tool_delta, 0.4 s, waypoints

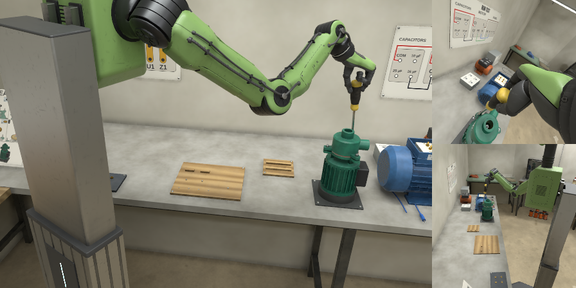R 452 384 1142, 13 98 15, 99 -14 5, 13, tips 15 25 124, 15 63 125, 6 44 63, -10 42 56. Base. Camera 767, 1 46 89, 100 -2 0

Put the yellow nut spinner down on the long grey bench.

R508511501505499502487t502518495i503483494m500501499r500501500 B500500500
